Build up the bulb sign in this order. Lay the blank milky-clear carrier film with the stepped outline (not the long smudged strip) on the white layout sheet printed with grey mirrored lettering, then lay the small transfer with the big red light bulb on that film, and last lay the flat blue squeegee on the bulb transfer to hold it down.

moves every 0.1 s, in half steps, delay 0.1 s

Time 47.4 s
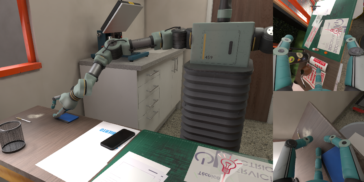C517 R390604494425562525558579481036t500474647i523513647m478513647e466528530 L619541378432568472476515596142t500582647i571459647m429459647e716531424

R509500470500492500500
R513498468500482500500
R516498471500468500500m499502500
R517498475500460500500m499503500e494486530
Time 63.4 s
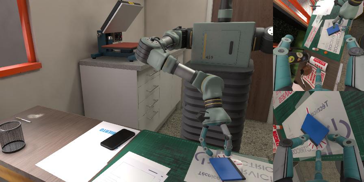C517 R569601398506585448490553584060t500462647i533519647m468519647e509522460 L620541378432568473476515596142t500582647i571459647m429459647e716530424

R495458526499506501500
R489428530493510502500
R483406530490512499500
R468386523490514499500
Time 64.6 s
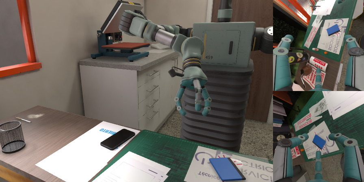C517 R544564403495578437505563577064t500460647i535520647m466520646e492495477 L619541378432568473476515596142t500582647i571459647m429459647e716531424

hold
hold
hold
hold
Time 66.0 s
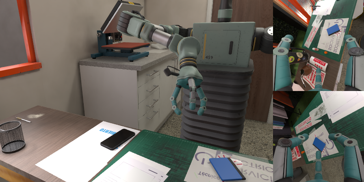C517 R541563403494577436507564576064t500460647i535520647m466520646e490495479 L620541378432568473476515596142t500582647i571459647m429459647e716530424

hold
hold
hold
hold
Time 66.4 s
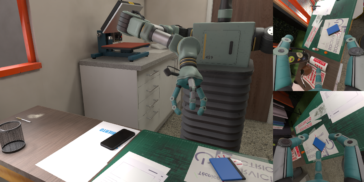C517 R541563403494577436507564576064t500460647i535520647m466520646e490495479 L620541378432568473476515596142t500582647i571459647m429459647e716530424

done
